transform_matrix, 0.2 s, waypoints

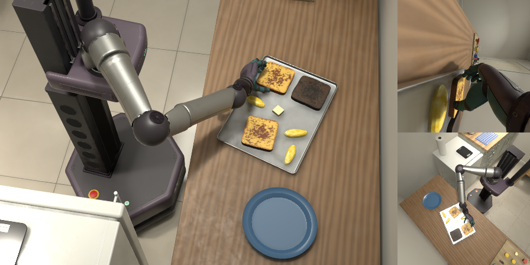R 548 186 853, 64 43 -63, -52 86 6, 70, tips 15 5 125, 21 89 125, 4 89 125, -12 90 122, -27 90 109. Base. Camera 629 -867 2355, -14 46 -88, 96 27 -2
matrix: -0.565 -0.515 0.645 0.548 -0.289 0.855 0.430 0.186 -0.773 0.057 -0.632 0.853; gripper: 0.070; thumb: 0.015 0.005 0.125; index: 0.021 0.089 0.125; middle: 0.004 0.089 0.125; ring: -0.012 0.090 0.122; little: -0.027 0.090 0.109
base: 0.000 0.000 0.000

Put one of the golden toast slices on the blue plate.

matrix: -0.560 -0.510 0.653 0.550 -0.287 0.859 0.424 0.185 -0.777 0.049 -0.627 0.843; thumb: 0.015 0.004 0.125; index: 0.021 0.090 0.125; little: -0.027 0.092 0.109
